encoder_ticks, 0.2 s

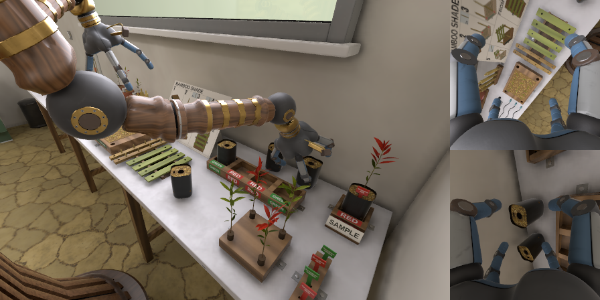R joints -2 18 24 70 0 -48 -147, 815 -437 150, 61 -14 -78, -38 81 -45, 132, tips 0 -76 179, 75 0 179, 0 76 179, -75 0 179. L joints -90 40 109 135 -27 -100 32, 519 203 367, 32 -3 -95, -31 -95 -8, 195, tips 0 110 179, 110 0 179, 0 -110 179, -110 0 179. Torso joints 694. Base. Camera 157 -636 561, 64 56 -53, 67 -74 2
2030,2251,2323,2846,2046,1505,381,132,0,-76,179,75,0,179,0,76,179,-75,0,179,1026,2506,3288,3585,1740,912,2408,195,0,110,179,110,0,179,0,-110,179,-110,0,179,694,0,0,2048

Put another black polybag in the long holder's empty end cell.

2037,2268,2322,2807,2043,1527,377,125,0,-71,179,69,0,179,0,70,179,-70,0,179,1027,2506,3287,3584,1740,912,2409,195,0,110,179,110,0,179,0,-110,179,-110,0,179,694,0,0,2048
